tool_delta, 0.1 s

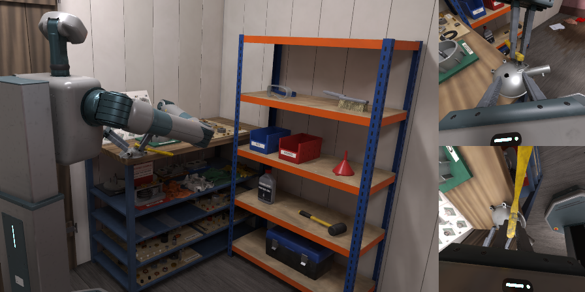R -382 554 1849, -52 84 17, 22 32 -92, 21. L -466 565 1864, 75 65 11, 14 0 -99, 58. Base. Camera 1470, 1 28 96, 100 -4 0

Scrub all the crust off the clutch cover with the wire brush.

R518500506500500500479 L490500508500497498499 B500500500
